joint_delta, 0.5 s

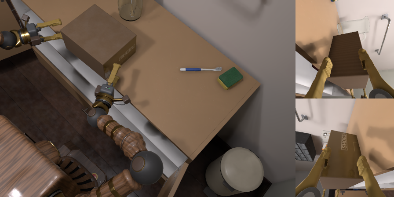R joints 126 22 57 123 11 63 -145, 532 8 923, 90 41 -11, -12 0 -99, 66. L joints 163 31 -20 122 -68 52 -70, 526 334 923, 90 -43 -11, 12 0 99, 67. Torso joints 161. Camera 163 -381 1846, 36 22 -91, 64 -76 7

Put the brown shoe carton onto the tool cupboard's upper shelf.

R460455501379491438496500 L395467599406567476504500
